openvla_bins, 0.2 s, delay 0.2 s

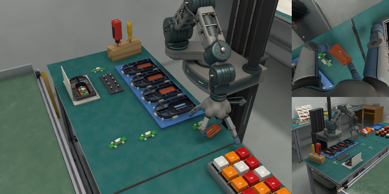R 268 126 1172, 1 79 62, -71 44 -55, 75, tips 0 -46 157, 113 0 147, 0 47 158, -112 0 147. Base. Camera 1675, -1 -78 -62

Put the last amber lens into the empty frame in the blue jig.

119 116 136 129 133 132 95 128 128 128 128 128 128 128 128 128 128 128 128 128 128 128
